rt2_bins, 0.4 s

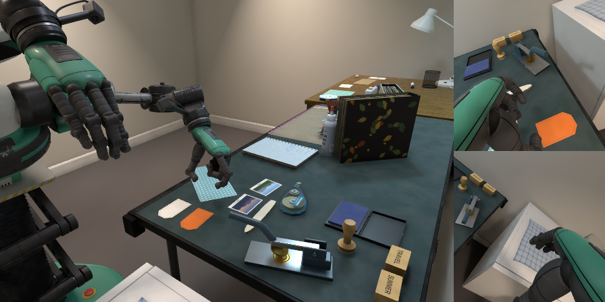R 596 24 278, 0 0 -100, 100 0 0, 96, tips 15 -12 123, 21 106 124, 4 106 125, -13 107 122, -28 104 102. L 581 267 76, 1 -35 -94, -100 -7 2, 33, tips 15 -14 110, 15 -80 110, 6 -44 75, -10 -40 66, -21 -39 60. Camera 1002 -188 429, -57 72 -40, 80 60 -3

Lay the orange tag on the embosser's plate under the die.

0 128 128 128 128 128 128 0 128 128 128 128 128 128 128 128 128 128 128 128 128 128 128 128 128 119 128 128 128 189 128 123 128 129 133 127 128 128 126 128 128 127 127 128 126
